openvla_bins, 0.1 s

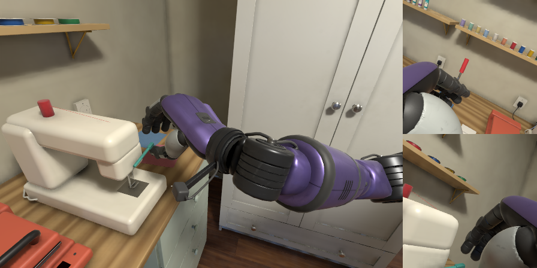R -135 13 579, -60 32 73, -25 -94 21, 36, tips 26 51 218, 37 113 219, 7 113 219, -22 114 213, -48 117 191. L -139 147 -27, -27 8 96, 95 -12 28, 168, tips 26 19 216, 37 -182 218, 7 -183 219, -22 -184 213, -49 -181 180. Camera 494, 1 -87 -49

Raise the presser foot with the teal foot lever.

128 122 122 128 128 128 54 128 128 128 128 128 128 128 128 128 128 128 128 128 128 128 128 128 128 128 128 128 255 128 128 128 128 128 128 128 128 128 128 128 128 128 128 128
